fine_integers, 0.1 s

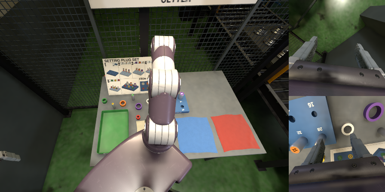R 318 -455 112, 0 -1 -100, 64 77 0, 66. L 446 377 262, 0 0 -100, 0 100 0, 94. Base. Head -43 57. Camera -7 -48 906, 39 -37 -84, -68 -73 0
31787,-45523,11196,10611,29528,-94,6559,44603,37733,26244,0,-31396,0,9400,0,0,0,-7509,9985

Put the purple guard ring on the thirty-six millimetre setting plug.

33809,-41181,9997,10600,29532,-15,6559,44609,37734,26244,0,-31406,14,9400,8,-4,3,-7494,9988
